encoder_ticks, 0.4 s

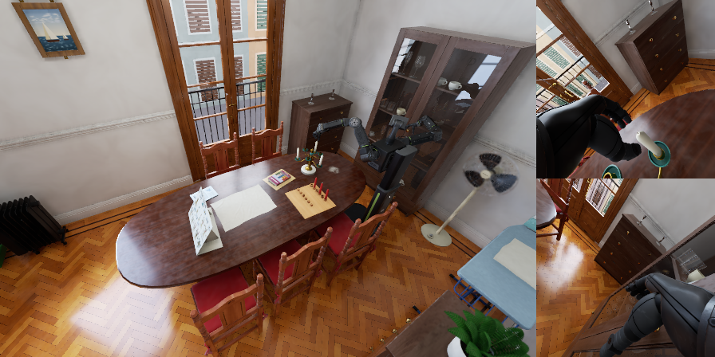R joints 59 134 -67 90 -43 61 133, 216 -645 342, 0 0 -100, 100 0 0, 81, tips 13 -10 103, 18 89 104, 3 90 105, -11 90 102, -24 88 86. L joints 137 -5 146 86 -108 -51 -75, 601 299 323, -5 -11 -99, -97 25 2, 33, tips 13 -17 105, 20 -63 105, 5 -63 106, -8 -33 55, -18 -33 50. Torso joints 705. Base. Camera -795 1778 1497, 63 -41 -66, -52 -85 3
2715,3574,1281,3076,1561,2747,3565,81,13,-10,103,18,89,104,3,90,105,-11,90,102,-24,88,86,3610,1994,3713,3023,815,1468,1199,33,13,-17,105,20,-63,105,5,-63,106,-8,-33,55,-18,-33,50,705,0,0,2048

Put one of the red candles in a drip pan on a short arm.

2714,3574,1282,3075,1561,2748,3566,81,13,-10,103,18,89,104,3,90,105,-11,90,102,-24,88,86,3716,2076,3686,3188,795,1496,1011,34,13,-16,105,20,-62,105,5,-63,106,-8,-34,55,-18,-33,50,704,0,0,2048
